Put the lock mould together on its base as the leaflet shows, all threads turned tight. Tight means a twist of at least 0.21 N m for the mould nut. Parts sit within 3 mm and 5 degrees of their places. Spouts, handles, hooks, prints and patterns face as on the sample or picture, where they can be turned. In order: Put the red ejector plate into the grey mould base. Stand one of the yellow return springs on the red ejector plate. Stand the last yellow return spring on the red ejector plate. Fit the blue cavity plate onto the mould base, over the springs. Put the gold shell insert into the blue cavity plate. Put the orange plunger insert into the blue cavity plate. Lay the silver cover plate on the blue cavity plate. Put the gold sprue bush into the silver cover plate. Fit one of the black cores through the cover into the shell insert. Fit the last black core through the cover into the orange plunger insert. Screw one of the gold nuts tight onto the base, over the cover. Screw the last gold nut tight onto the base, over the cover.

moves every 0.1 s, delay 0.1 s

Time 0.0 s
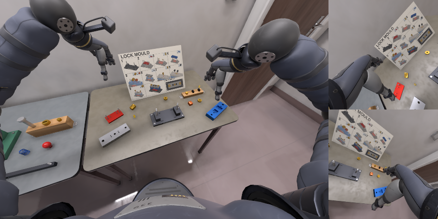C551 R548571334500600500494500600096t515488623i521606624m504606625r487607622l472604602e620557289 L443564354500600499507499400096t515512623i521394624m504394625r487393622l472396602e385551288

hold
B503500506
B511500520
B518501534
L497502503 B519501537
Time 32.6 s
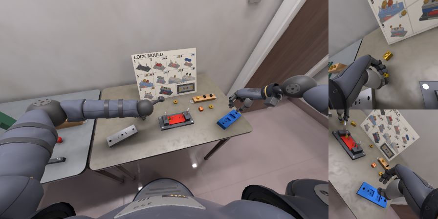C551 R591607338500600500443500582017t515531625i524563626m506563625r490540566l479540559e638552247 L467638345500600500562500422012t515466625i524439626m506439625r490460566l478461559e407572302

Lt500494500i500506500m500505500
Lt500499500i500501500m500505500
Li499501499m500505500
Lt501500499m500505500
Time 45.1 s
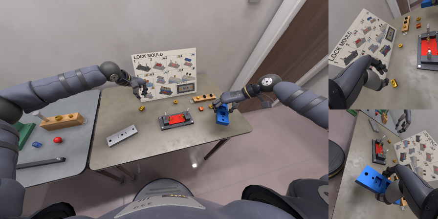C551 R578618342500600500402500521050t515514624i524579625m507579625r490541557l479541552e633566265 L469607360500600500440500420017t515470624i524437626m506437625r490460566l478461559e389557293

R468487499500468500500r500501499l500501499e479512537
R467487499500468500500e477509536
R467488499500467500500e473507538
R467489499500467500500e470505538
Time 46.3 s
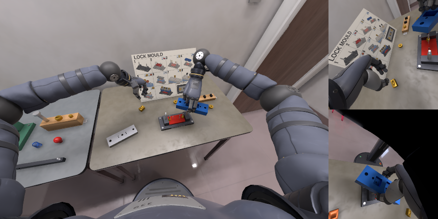C551 R535607341500600500474500403050t515514624i524579625m507579625r490542556l478542551e594566310 L469608360500600500440500420017t515470624i524437626m506437625r490460566l478461559e389557293

R468498499500469500500e457472518
R468502499500474500500e460477513
R473506499500481500500e466483508 Le500500500
R485510499500490500500e481489503
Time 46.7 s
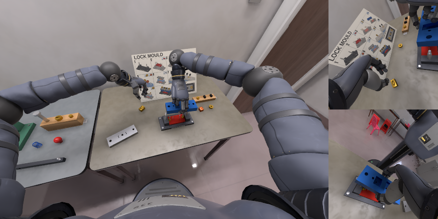C551 R521608341500600499518499402050t515514624i524579625m507579625r490542556l478542551e576554318 L469608360500600500440500420017t515470624i524437626m506437625r490460566l478461559e390557293

R495509500e492492501
R500505500
hold
hold
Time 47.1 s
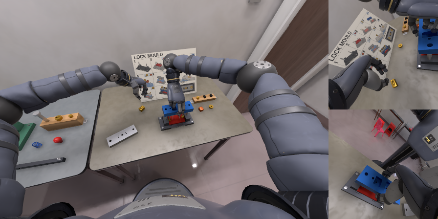C551 R518611341500600499523499403050t515514624i524579625m507579625r490542556l478542551e569551319 L469608360500600500440500420017t515470624i524437626m506437625r490460566l478461559e389557293

hold
hold
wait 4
R500498499501500500500 Lt500507500i500493500m500493500
R500499499 Lt500515500i500484500m500484500
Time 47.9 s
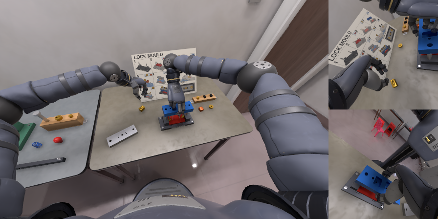C551 R518611341500600499523499403050t515514624i524579625m507579625r490542556l478542551e570551319 L469608360500600500440500420017t515470624i524437626m506437625r490460566l478461559e389557293

R500500500501500499500 Li500486500
R500502500
R500504499
R500504499
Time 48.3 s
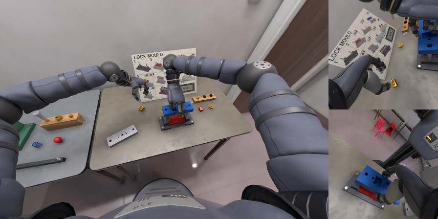C551 R518612341501600501523501403050t515514624i524579625m507579625r490542556l478542551e570551319 L469608360500600500440500420046t515484624i524422626m506422625r490460566l478461559e389557293

R500503500t504539488i498479496r500501499
R500503500
R500504499
R500504499
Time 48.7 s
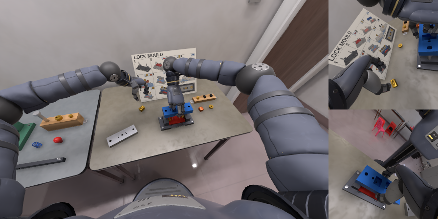C551 R518615341501600501523500403050t515514624i524579625m507579625r490543556l478542551e570553319 L469608360500600500440500420048t515485624i524422626m506421625r490460566l478461559e389557293

R500503500
R500503500
R500504499
R500504499
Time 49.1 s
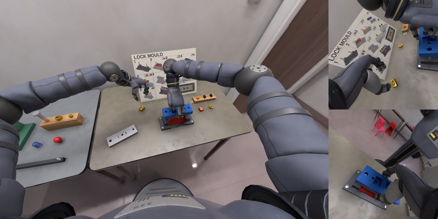C551 R518617341501600501523500403050t515514624i524579625m507579625r490543555l478542551e569554319 L469608360500600500440500420048t515485624i524422626m506421625r490460566l478461559e389557293

R500504500
R500504500
R500504499
R500503499
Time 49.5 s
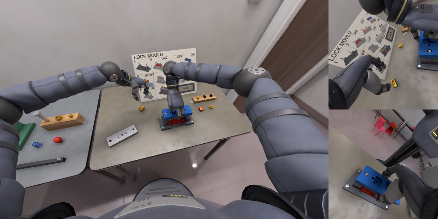C551 R518620341501600501523500403050t515514624i524579625m507579625r490543555l478542551e569556319 L469608360500600500440500420048t515485624i524422626m506421625r490460566l478461559e389557293

R500503500
R500504500
R500504499
R500504499e498499501
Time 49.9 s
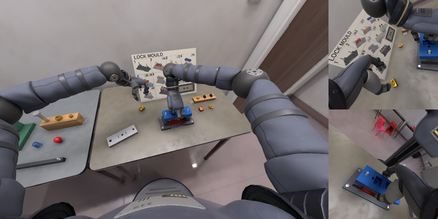C551 R518622341501600501523500403050t515514624i524579625m507579625r490543555l478542551e569557319 L469608360500600500440500420048t515485624i524422626m506421625r490460566l478461559e389557293

R500504500
R500503500
R500503499
R500504499
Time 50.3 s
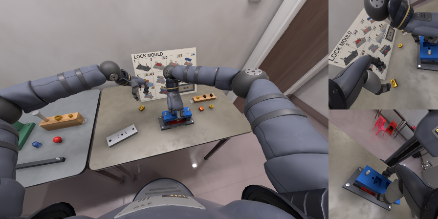C551 R518624341501600501523500403050t515514624i524579625m507579625r490543555l478542551e568557319 L469607360500600500440500420048t515485624i524422626m506421625r490460566l478461559e389557293

R500504500
R500503500
hold
R500499499
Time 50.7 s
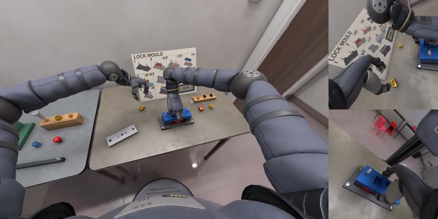C551 R518626341501600501523500403050t515514624i524579625m507579625r490543555l478542551e568558319 L469607360500600500440500420048t515485624i524422626m506421625r490460566l478461559e389557293

hold
hold
R500501500t503528494i499485498m499486497 L499504500
Rt501508499i500496499m500496499 L497509501
Rt500499500i500501500m500501500 L493518504
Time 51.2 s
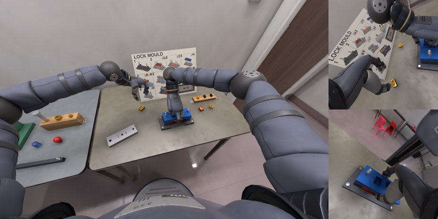C551 R518626341501600501523500403050t516514624i524579625m507579625r490543555l478542551e568558319 L469608360500600500440500420048t515485624i524422626m506421625r490460566l478461559e389557293

Rt500498500i500502500m500502500 L491526506
R500499500t500497500i500503500m500503500 L490531506
R500497500t500496500i500504500m500504500r500500501 L490529505
R500492500t500492500i500509500m500509500r500499502l500499501 L493521504
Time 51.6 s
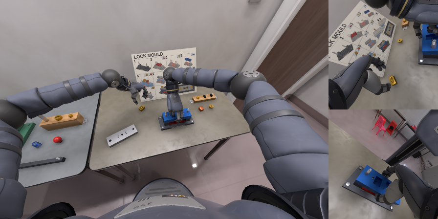C551 R518626341501600501523500403055t516511624i524582625m507582625r490543555l478542551e568558319 L465618362500600500440500420048t515485624i524422626m506421625r490460566l478461559e389563292

R501486500t500495500i500505500m500505500r500498506l501498505 L496512502
R501477500500502500500i500502500r500499504l500498504 L498506500
R502472501500506500500t499501500r500499506l501498506e507484500
R505476505500515500500r500499505e511487498
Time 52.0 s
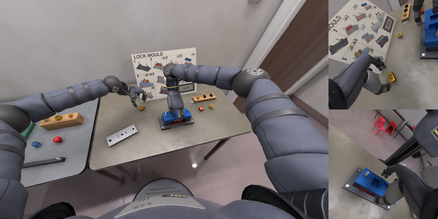C551 R518620341501600501521501402068t516505624i524588625m507588625r490541560l478540555e569556319 L463625363500600500440500420048t515485624i524422626m506421625r490460566l478461559e389566291

R508483508500524500500l501500504e516492497
R509489510500530500500
R510491511500533500500r500500501l500500501
R511493510500533501500
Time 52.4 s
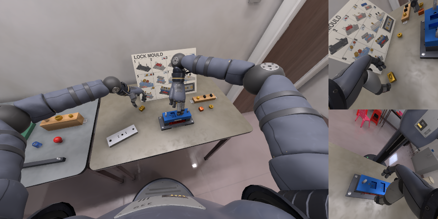C551 R521612344501600501489501401067t515506624i524588625m507588625r490540565l479539559e576552318 L463625363500600500440500420048t515485624i524422626m506421625r490460566l478461559e389566291

R511494510500533501500e527498491 Le500499500
R511495511500533500500e527497490
R511496512500533500500e527498488
R511497512500533501500e527497487
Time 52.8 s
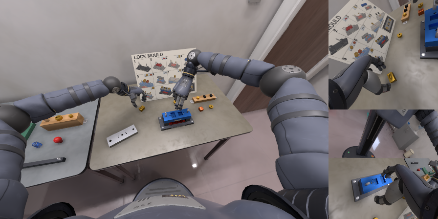C551 R526610349501600500441501419067t515506624i524588625m507588625r490540566l479539560e588552314 L463626363500600500440500420048t515485624i524422626m506421625r490460566l478461559e389566291

R511497512500533501500e527497486 Le500499501
R512496512500533500500e526495485
R512497512500533500500
R512498512501533500500
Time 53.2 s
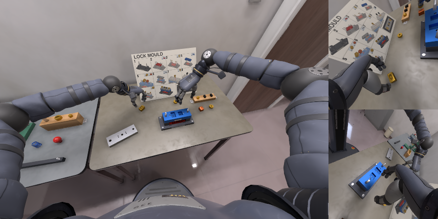C551 R531608354501600499409500458067t515506624i524588625m507588625r490540566l479539560e600549308 L463624363500600500440500420048t515485624i524422626m506421625r490460566l478461559e389565291

R512498513501533500500
R511499512500533500500e519490484
R511499512500533500500
R511498512501533500500 L500500500
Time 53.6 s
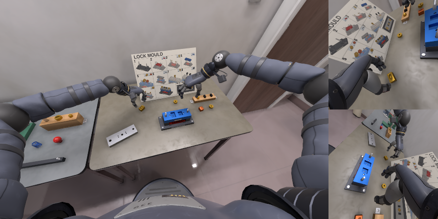C551 R536607360500600499400500508067t515506624i524588625m507588625r490540566l479539560e609547301 L463625363500600500440500420048t515485624i524422626m506421625r490460566l478461559e389565291

R512499512500533500500
R512499512500533500500e506482491
R511500512500534500500
R511499512500534500500
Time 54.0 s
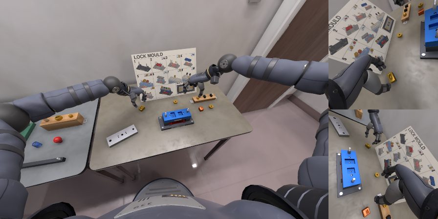C551 R541607366500600500417500555067t515506624i524588625m507588625r490540566l479539560e613541296 L463625363500600500440500420048t515485624i524422626m506421625r490460566l478461559e389565291

R511500512500533500500e497486499
R511500513500532500500e497496502
R512500514500529500500e495497504
R512500513501521500500
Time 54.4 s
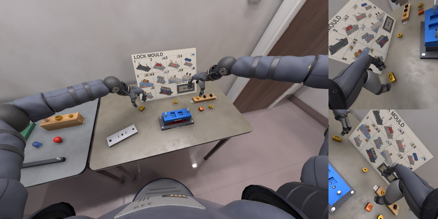C551 R546607371500600499453500588067t515506624i524588625m507588625r490540566l479539560e613536295 L463625363500600500440500420048t515485624i524422626m506421625r490460566l478461559e389565291

R510499510501512500500
R505500505
R501500502
hold
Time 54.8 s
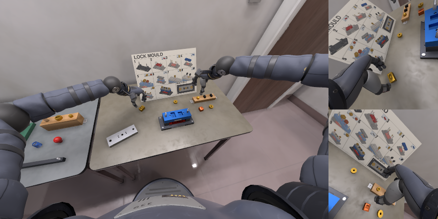C551 R550607375500600500473500596067t515506624i524588625m507588625r490540566l479539560e611535296 L463625363500600500440500420048t515485624i524422626m506421625r490460566l478461559e389565291

hold
L500506501
L501513501
L502520501
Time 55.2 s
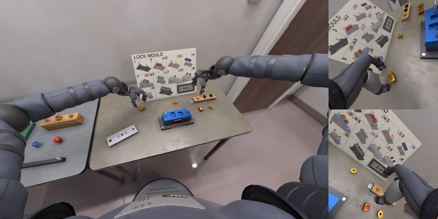C551 R550607375500600500473500596067t515506624i524588625m507588625r490540566l479539560e611535297 L463626364500600500440500420048t515485624i524422626m506421625r490460566l478461559e389566292

L501523502
L501521501
L501514501
L500507500
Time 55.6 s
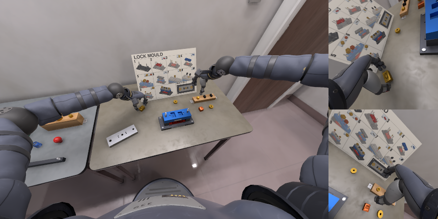C551 R550607375500600500473500596067t515506624i524588625m507588625r490540566l479539560e611535296 L464635364500600500440500420048t515485624i524422626m506421625r490460566l478461559e391570292

hold
hold
hold
Lt500494500i500506500m500505500
hold
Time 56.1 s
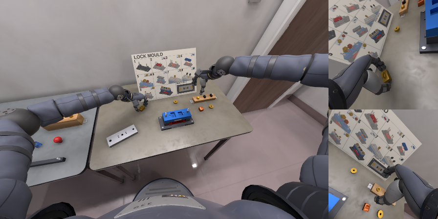C551 R550607375500600500473500596067t515506624i524588625m507588625r490540566l479539560e611535296 L464637364500600500440500420048t515485624i524422626m506421625r490460566l478461559e391571292

Li500506500m500505500
Lt500496500i500506500m500505500
Lt500497500i500503500m500505500
Lt500497500i500500499m500505500
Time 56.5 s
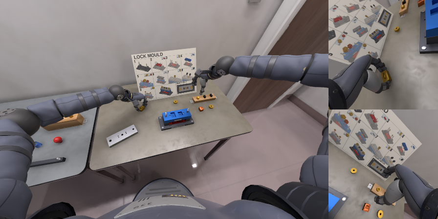C551 R550607375500600500473500596067t515506624i524588625m507588625r490540566l479539560e611535296 L464637364500600500440500420035t515478624i524430626m506428625r490460566l478461559e391571292

Lt500501500i499503499m500501500
Lt500492499i499507499m500503499r500500499l501500499
Lt501483496i499510498m500506497r500500497l501500497
Lt502477494i499511497m500509496
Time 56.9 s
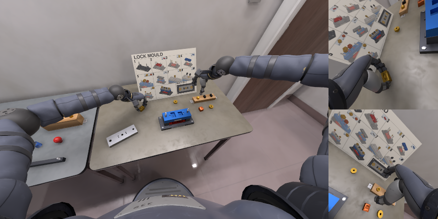C551 R550607375500600500473500596067t515506624i524588625m507588625r490540566l479539560e611535296 L464637364500600500440500420033t515478624i524431625m506430625r490460565l479461559e391571292

L500496500r500500497
L501489500500499500500i499512497m499509497r500500497l500500498
L506480497500496500500l501500498
L515473492500492499500r500500497l501499498
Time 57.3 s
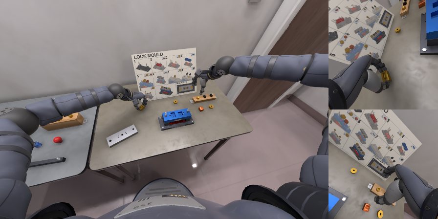C551 R550607375500600500473500596067t515506624i524588625m507588625r490540566l479539560e611535296 L464634364500600500441500419031t515477624i524432625m506431624r490460562l479461556e391570292

L522470488501488497500r500500497l500499498
L527472487501485496500e506492507
L529476485501483496500r500499498l500500498
L531479484501482497500
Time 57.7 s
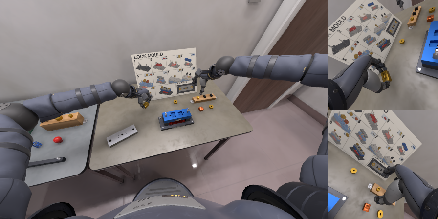C551 R550607375500600500473500596067t515506624i524588625m507588625r490540566l479539560e611535296 L474622359504600502458503409031t515477624i524432625m506431625r490460559l479460553e392567294

L532481484501483497500r500499498l500499498
L533482483501483496500
L533483482501483496500
L534485482502483497500r499498499
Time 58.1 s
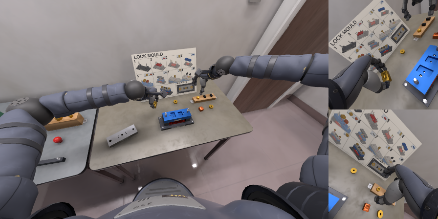C551 R550607375500600500473500596067t515506624i524588625m507588625r490540566l479539560e611535296 L488614351509599505484507402031t515477624i524432625m506431625r491459557l478459551e401568300

L535487482502483497500e539499519
L535489482502483497500
L533494483502484497500
L531500484502485498500
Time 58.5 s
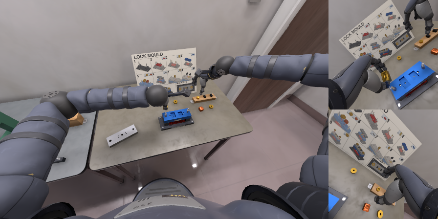C551 R550607375500600500473500596067t515506624i524588625m507588625r490540566l479539560e611535296 L504608344511599512510510401031t515477624i524432625m506431625r490458556l478459551e417568307

L524507487501489499500
L514517492501495499500
L505522497e506511498
L500519499e501507498
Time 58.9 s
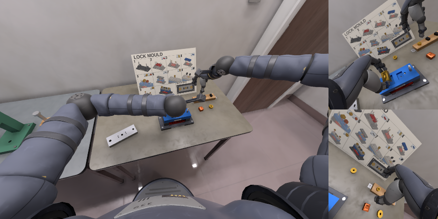C551 R550607375500600500473500596067t515506624i524588625m507588625r490540566l479539560e611535296 L512613339512598515523512404031t515477624i524432625m506431624r490457556l478459551e431573310

L500512500e500504499
L500505500
hold
hold
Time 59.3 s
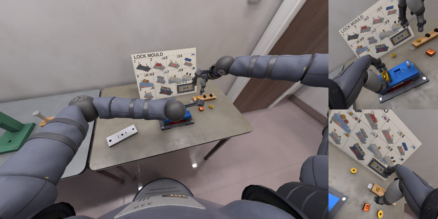C551 R550607375500600500473500596067t515506624i524588625m507588625r490540566l479539560e611535296 L513618339512598515523512403031t515477624i524432625m506431624r490457556l478459551e432575309

hold
Lt504478494i498512497m500509498
L500500500500499500500
hold
hold
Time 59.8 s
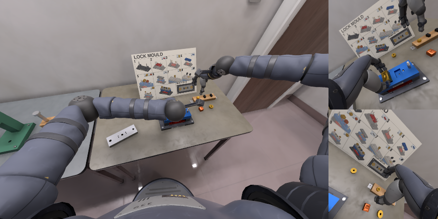C551 R550607375500600500473500596067t515506624i524588625m507588625r490540566l479539560e611535296 L513618339512598515524512404031t516477624i524432625m506431625r490457556l478459551e432575309

hold
Rt500508500i500491500m499492500
Rt500512500i500488500m499488500 L500500500
Rt500511500i500488500m500488500 L500501501501499499500
Rt500503500i500499500m500499500 L500502500
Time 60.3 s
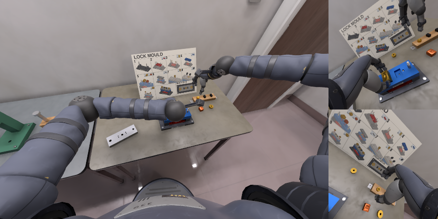C551 R550607375500600500473500596053t515512625i524580625m506581625r490540566l479539560e611535296 L513618340512598515524512404031t516477624i524432625m507431625r490457556l478459551e432575309

Rt501514498i499493499m500494499r500500498l500500498 L499502499
Rt500503500i500498500m500497500r500500501l501500500 L498501497t501478494
Rt500502500m500498500r500500501 L498501497498500502500
Rt501513497i499492499m500492498r500500499l500500499 L500500500494500505500
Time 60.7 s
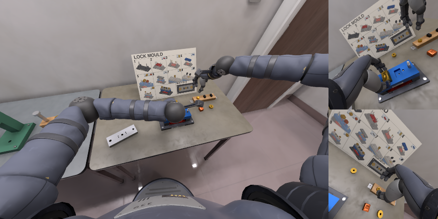C551 R550607375500600500473500596034t515524624i523573625m506574625r490540565l479539559e611535296 L512619339512598516525513404031t516477624i524432625m507431625r490457556l478459551e432576309

Rt500498500i500500501m500500501r499500500l500500501 L503501502490500507500
Ri500502500 L503502503490500508500
Rm500504501r500500501l500500501 L502502502492500506500
L502502501
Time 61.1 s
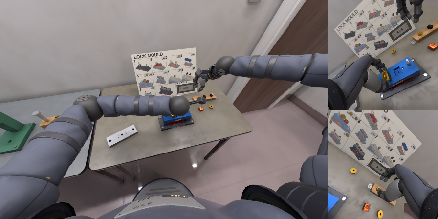C551 R550607375500600500473500596033t515524624i523572626m506572626r490540566l479539560e611535296 L512620339503600504524503403031t516477624i524431625m507431625r490457556l478459551e436575310

L501503501
L500503501
L500502500
hold
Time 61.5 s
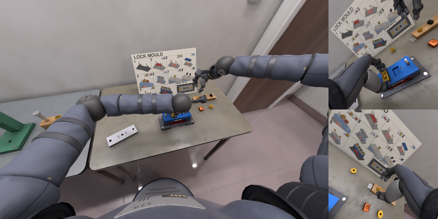C551 R550607375500600500473500596038t515520624i524574625m506574625r490540566l479539560e611535296 L513621340501600501524501403031t515477624i524432625m507431625r490457556l478459551e438575310

hold
L500499500
hold
L500500500t501489498i499506499m500505499
Lt501500500i500501500m500501500
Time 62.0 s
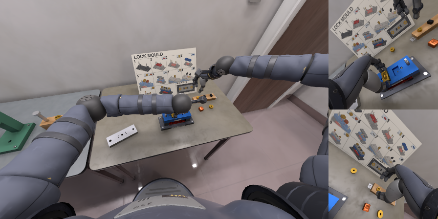C551 R550607375500600500473500596038t515520624i524574625m506574625r490540566l479539560e611535296 L513622340501600501524501403031t515477624i524432625m507431625r490457556l478459551e438575310

Lt500501500i500499500m500499500
Lt500502500i500497500m500497500
L500499500t500503500i500496500m500495500
Lt500506500i500493500m500492500r500501502l500501502
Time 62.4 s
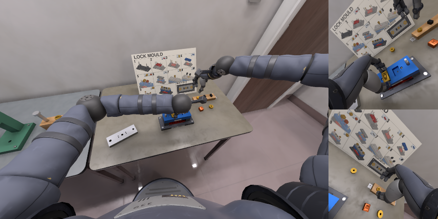C551 R550607375500600500473500596038t515520624i524574625m506574625r490540566l479539560e611535296 L513622340501600501524501403036t515480624i524429626m507429626r490457556l478459551e438575310

L500495500t500504500m500494500r500503503l500501504
L500490500m500497500r500502506l500501503
R502502498 L499483499r500501504l501501505e499488503
R504506495 L496475499r500500503
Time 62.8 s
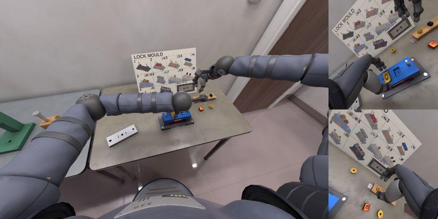C551 R550607375500600500473500596038t515520624i524574625m506574625r490540566l479539560e611535296 L513619340501600501524501403046t515484624i524423626m507422626r490460561l478460555e438574310

R508514489 L486473497500498501500r500500502l501501504e489479503
R514523481e516516488 L472477495500495501500r500500502l500500502e477469502
R517529477e520522484 L460483493500493500500r500500502e466460500
R518530476e518520483 L453489491499492500500r500500502l500500501e461463494
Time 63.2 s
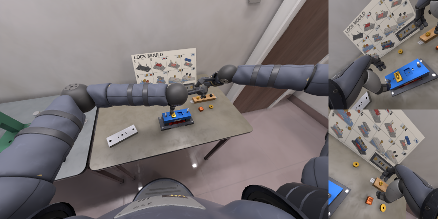C551 R555615369500600500473500596038t515520624i524574625m506574625r490540566l479539560e615539293 L504608339500600501529501404047t515484624i524423626m507422626r490460564l478461559e432564312

R515525480e514515486 L450494490499491500500r500500502e460469489
R510517487 L449497490499491500500e460483487
R506509493499501499500 L448499490499491500500e457494483
L449502490499491500500e459500481
